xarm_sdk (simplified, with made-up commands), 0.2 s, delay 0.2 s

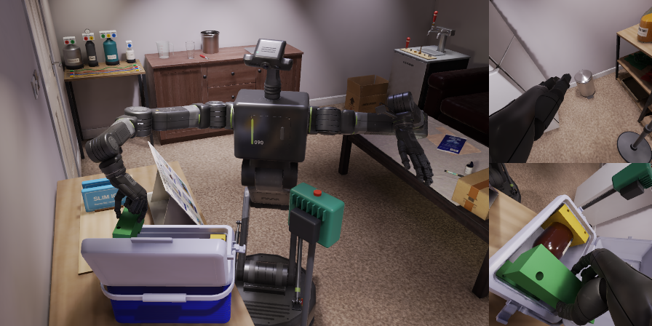R 577 -377 1080, 28 -19 -94, -9 97 -23, 29, tips 16 17 124, 15 77 125, 6 45 63, -10 43 56, -22 42 51. L 341 424 1161, 16 -26 -95, -83 -56 1, 29, tips 55 -104 74, 26 -143 97, 4 -153 102, -17 -145 98, -40 -123 85. Base. Camera 1507 93 1817, -86 -12 -49, -13 99 0
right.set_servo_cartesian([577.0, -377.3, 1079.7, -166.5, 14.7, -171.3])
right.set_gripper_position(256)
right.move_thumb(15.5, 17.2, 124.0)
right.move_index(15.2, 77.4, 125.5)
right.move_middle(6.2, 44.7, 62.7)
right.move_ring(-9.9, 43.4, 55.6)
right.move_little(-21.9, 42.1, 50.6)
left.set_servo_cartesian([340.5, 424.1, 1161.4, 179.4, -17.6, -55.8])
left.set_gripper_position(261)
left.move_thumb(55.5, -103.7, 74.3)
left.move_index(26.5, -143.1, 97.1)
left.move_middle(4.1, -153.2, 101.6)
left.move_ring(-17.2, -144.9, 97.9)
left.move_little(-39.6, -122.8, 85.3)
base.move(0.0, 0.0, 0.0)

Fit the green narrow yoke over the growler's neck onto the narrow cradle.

right.set_servo_cartesian([574.4, -375.7, 1072.9, -166.5, 14.8, -171.3])
right.set_gripper_position(122)
right.move_thumb(16.5, 31.6, 121.8)
right.move_index(16.5, 62.6, 123.3)
right.move_middle(6.2, 44.8, 62.6)
right.move_ring(-10.0, 43.7, 55.4)
right.move_little(-21.5, 42.1, 50.6)
left.set_servo_cartesian([340.3, 424.1, 1161.5, 179.4, -17.6, -55.8])
left.set_gripper_position(263)
left.move_thumb(55.6, -103.7, 74.3)
left.move_index(26.5, -143.2, 96.9)
left.move_middle(4.2, -154.0, 100.9)
left.move_ring(-17.1, -144.9, 97.9)
left.move_little(-39.5, -122.4, 86.2)
base.move(0.3, 0.2, 0.0)
